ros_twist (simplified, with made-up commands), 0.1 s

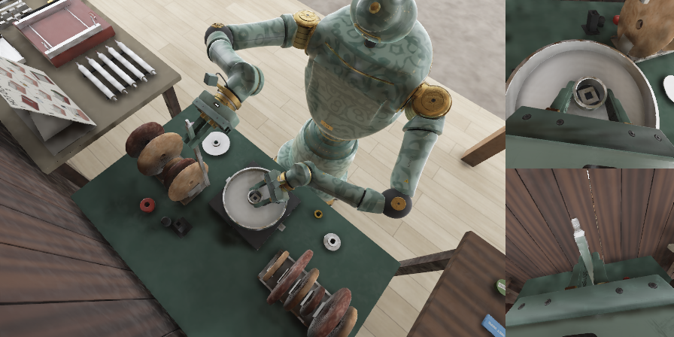R 710 -139 450, 96 1 -26, 1 -100 -1, 12. L 600 -4 73, 66 -42 -62, -53 -85 1, 55. Base. Camera 867 194 1018, -33 -27 -90, -68 73 3

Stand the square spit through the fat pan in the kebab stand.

right_twist: {linear: {x: 0.000, y: 0.000, z: 0.000}, angular: {x: 0.00, y: 0.00, z: 0.00}}
right_gripper: {position: 0.000}
left_twist: {linear: {x: 0.000, y: -0.001, z: -0.080}, angular: {x: 0.00, y: 0.00, z: 0.00}}
left_gripper: {position: 0.040}
cmd_vel: {linear: {x: 0.000, y: 0.000}, angular: {z: 0.00}}
